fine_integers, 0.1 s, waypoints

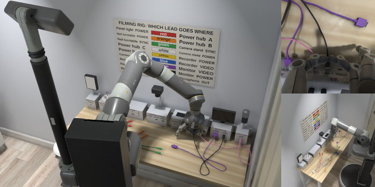R 519 -350 42, 3 0 -100, 17 99 0, 0, tips 0 -12 158, 30 95 176, 0 8 161, -30 95 176. Base. Camera -809 -318 1312, 79 17 -59, 16 -99 -6
51918,-34964,4230,2667,31001,-33,0,0,-1243,15805,3034,9458,17579,0,838,16065,-3034,9500,17586,0,0,0

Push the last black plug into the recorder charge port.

52273,-34912,4127,2661,30982,-39,48,0,-354,15289,3034,9555,17571,0,-609,15144,-3034,9546,17594,-16,0,-6
